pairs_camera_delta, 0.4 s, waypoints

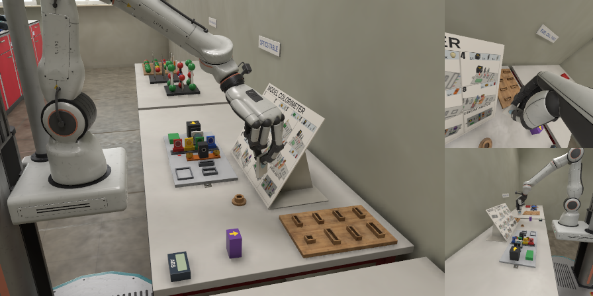R 108 18 996, 4 92 40, 76 23 -61, 4, tips 21 53 176, 34 77 179, 9 79 177, -14 61 79, -31 60 72. Base. Camera 592, -1 -92 -40

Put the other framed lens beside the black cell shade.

position x=-88 y=-37 z=+117 rotation rx=+0.5 ry=+16.8 rz=+7.9 grip=-4 thumb thumb_x=+2 thumb_y=+18 thumb_z=-6 index index_x=-3 index_y=-10 index_z=-4 middle middle_x=+0 middle_y=-7 middle_z=-3 ring ring_x=+0 ring_y=+0 ring_z=+0 little little_x=+0 little_y=+0 little_z=+0 | base forward=+0 left=+0 turn_left=+0.0
